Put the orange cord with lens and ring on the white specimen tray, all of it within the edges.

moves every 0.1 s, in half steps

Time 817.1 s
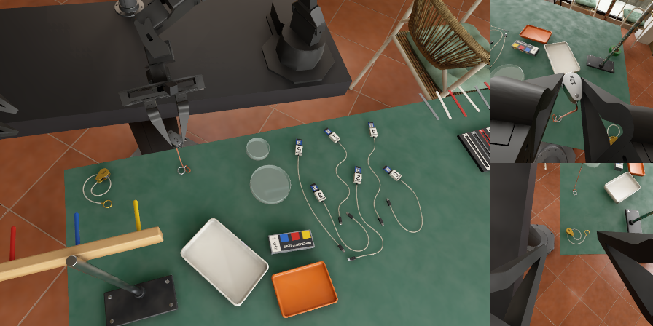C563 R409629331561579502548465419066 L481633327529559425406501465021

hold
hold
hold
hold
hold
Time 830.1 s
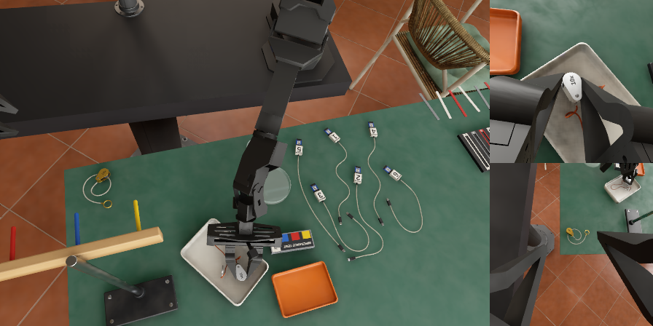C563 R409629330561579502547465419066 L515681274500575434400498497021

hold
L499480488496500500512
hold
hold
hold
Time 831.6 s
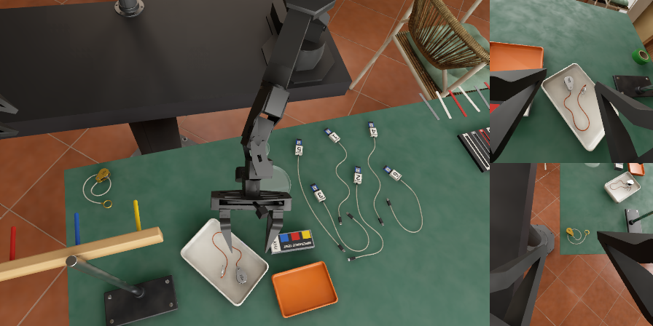C563 R409629330561579502547465419066 L517656284503561421400496493063

L496410546482508495500
L496434528
hold
L498458504
hold
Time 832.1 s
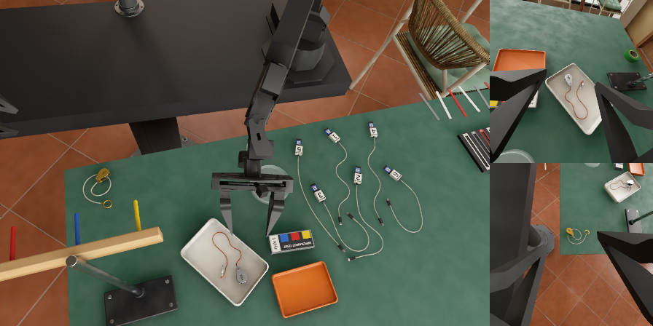C563 R409629330561579502547465419066 L517652289502558419400498496063

hold
hold
hold
hold
hold
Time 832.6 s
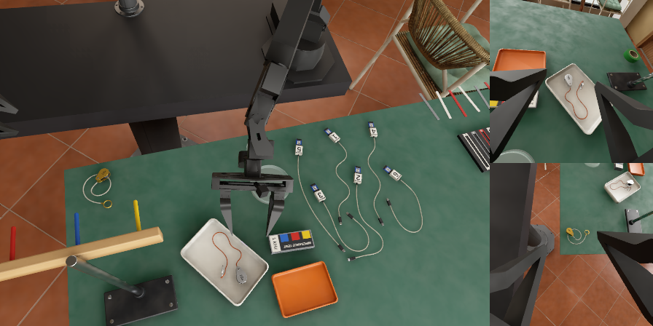C563 R409629330561579502547465419066 L517651289502558419400498496063

hold
hold
hold
hold
hold
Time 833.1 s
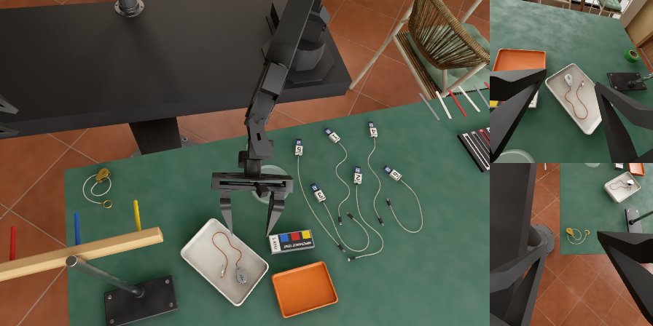C563 R409629330561579502547465419066 L517651289502558419400498496063

done
